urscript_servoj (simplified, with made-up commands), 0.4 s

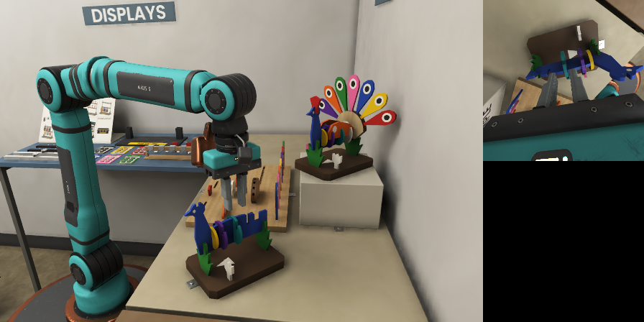R joints 47 -1 95 0 86 -154, 465 -433 1017, 1 0 -100, -96 -29 0, 22. Camera 332 -1068 1351, 22 91 -35, 97 -24 -4
servoj([0.8201, -0.0125, 1.6507, 0.0016, 1.4934, -2.6893])
rq_move(203)

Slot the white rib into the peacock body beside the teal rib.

servoj([0.6579, -0.1037, 1.7409, -0.0048, 1.4983, -2.2964])
rq_move(185)
